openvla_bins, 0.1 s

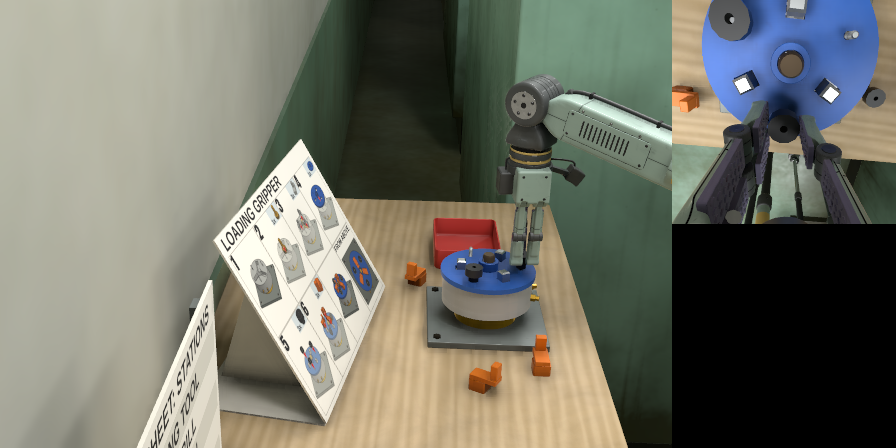R 297 40 1555, 0 92 40, -3 -40 91, 26. Base. Camera 1656, 0 -92 -40

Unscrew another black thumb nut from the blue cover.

128 128 128 128 95 114 36 128 128 128
